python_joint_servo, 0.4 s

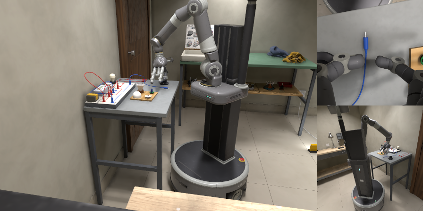R joints 31 11 -41 124 -7 72 -129, 209 -317 862, 0 24 -97, 87 47 11, 18, tips 0 -22 158, 30 123 158, 0 19 160, -30 124 157. Torso joints 607. Base. Camera 1254 1045 1396, -54 -74 -39, -80 59 -1
arm.servo_j([0.533, 0.196, -0.717, 2.171, -0.122, 1.258, -2.245])
arm.gripper.move(0.018)
arm.move_thumb(0.000, -0.022, 0.158)
arm.move_index(0.030, 0.123, 0.158)
arm.move_middle(0.000, 0.019, 0.160)
arm.move_ring(-0.030, 0.124, 0.157)
torso.move(0.607)
base.move(0.000, 0.000, 0.000)

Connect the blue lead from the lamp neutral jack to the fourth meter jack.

arm.servo_j([0.550, 0.219, -0.706, 2.196, -0.086, 1.203, -2.300])
arm.move_thumb(0.000, -0.023, 0.158)
arm.move_index(0.030, 0.125, 0.157)
arm.move_middle(0.000, 0.020, 0.160)
